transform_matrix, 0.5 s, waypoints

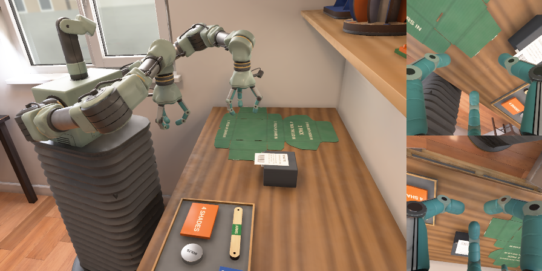R 378 18 219, 0 0 -100, 0 100 0, 32, tips 0 -24 132, 21 12 133, -21 12 133. L 553 252 210, 0 0 -100, 100 -1 0, 80, tips 0 48 147, 41 -24 147, -41 -24 146. Base. Camera 890 -707 622, -42 78 -46, 90 44 -7
right matrix: -1.000 0.003 0.000 0.378 0.003 1.000 0.004 0.018 0.000 0.004 -1.000 0.219; gripper: 0.032; thumb: 0.000 -0.024 0.132; index: 0.021 0.012 0.133; middle: -0.021 0.012 0.133
left matrix: 0.006 1.000 0.001 0.553 1.000 -0.006 0.002 0.252 0.002 0.001 -1.000 0.210; gripper: 0.080; thumb: 0.000 0.048 0.147; index: 0.041 -0.024 0.147; middle: -0.041 -0.024 0.146
base: 0.000 0.000 0.000

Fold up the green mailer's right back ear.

right matrix: -1.000 0.003 -0.004 0.384 0.003 1.000 -0.001 0.025 0.004 -0.001 -1.000 0.217
left matrix: 0.005 1.000 -0.002 0.559 1.000 -0.005 -0.004 0.259 -0.004 -0.002 -1.000 0.205; gripper: 0.079; thumb: 0.000 0.049 0.146; index: 0.042 -0.024 0.147; middle: -0.041 -0.024 0.147
base: 0.067 0.083 0.187
